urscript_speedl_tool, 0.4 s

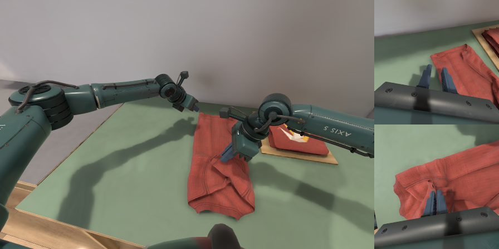R 118 381 307, -38 92 9, 21 -1 98, 4. L 28 363 565, 48 72 50, 73 -1 -68, 25. Base. Head 11 39. Camera 457, 0 63 78, 100 0 0

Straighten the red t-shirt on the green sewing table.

speedl(in_tool([0.033, 0.000, 0.057, 0.00, -0.06, 0.00]), a=5) # right
rq_move(243) # right
speedl(in_tool([0.000, 0.000, 0.000, 0.00, 0.00, 0.00]), a=5) # left
rq_move(198) # left
set_base([0.000, 0.000, 0.000])
set_head([0.00, 0.00])
